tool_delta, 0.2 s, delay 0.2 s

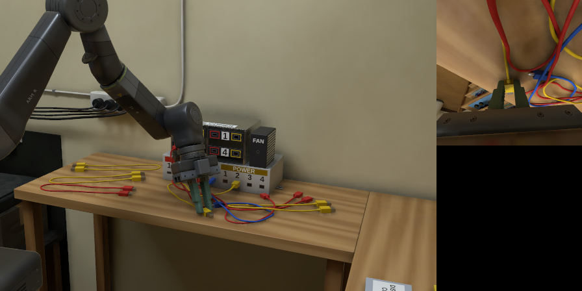R -23 478 1135, 24 90 -35, 82 0 57, 16. Camera 494, 1 27 96, 100 -2 0

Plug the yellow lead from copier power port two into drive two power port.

R493503452488500477484
